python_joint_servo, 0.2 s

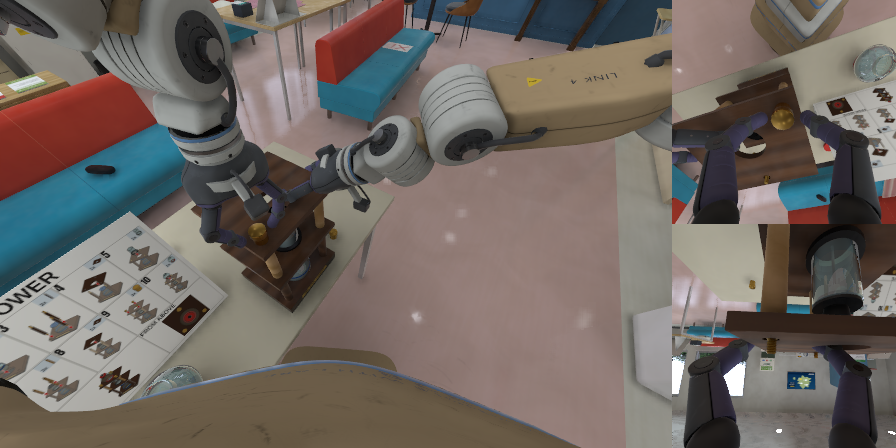R joints 106 9 -106 104 -29 -19 32, 431 106 308, 39 68 -62, -87 49 0, 62, tips 0 -41 146, 0 38 146. L joints 135 19 -102 124 -68 35 152, 286 142 341, 0 0 -100, -70 71 0, 38, tips 0 27 145, 0 -27 146. Torso joints 496. Base. Head 4 54. Camera 95 6 635, 58 4 -81, 7 -100 0
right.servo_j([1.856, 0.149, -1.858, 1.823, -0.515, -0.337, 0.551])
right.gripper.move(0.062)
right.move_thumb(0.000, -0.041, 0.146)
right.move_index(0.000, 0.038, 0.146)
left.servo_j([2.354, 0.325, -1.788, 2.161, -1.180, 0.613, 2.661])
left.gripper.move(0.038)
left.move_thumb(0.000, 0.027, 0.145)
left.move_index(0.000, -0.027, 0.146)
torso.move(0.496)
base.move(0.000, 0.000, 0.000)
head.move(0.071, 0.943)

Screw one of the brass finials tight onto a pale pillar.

right.servo_j([1.856, 0.150, -1.858, 1.823, -0.514, -0.336, 0.551])
right.gripper.move(0.048)
right.move_thumb(0.000, -0.016, 0.141)
right.move_index(0.000, 0.002, 0.136)
left.servo_j([2.354, 0.326, -1.789, 2.160, -1.180, 0.612, 2.659])
left.gripper.move(0.033)
left.move_thumb(0.000, 0.024, 0.145)
left.move_index(0.000, -0.023, 0.146)
head.move(0.070, 0.942)
